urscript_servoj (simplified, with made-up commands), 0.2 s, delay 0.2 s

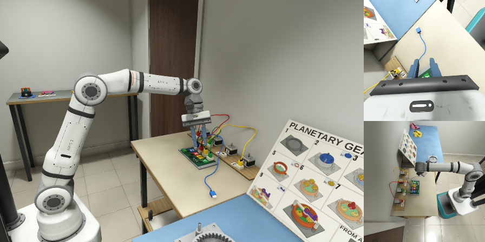R joints 22 17 81 -27 82 -54, 512 -290 131, -16 -42 -89, -61 75 -25, 28. Torso joints 204. Camera -80 -744 495, 68 64 -35, 70 -72 4
servoj([0.3814, 0.3004, 1.4137, -0.4762, 1.4365, -0.9449])
rq_move(191)
set_torso([0.204])

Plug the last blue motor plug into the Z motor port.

servoj([0.4327, 0.3496, 1.5739, -0.8242, 1.3727, -1.1885])
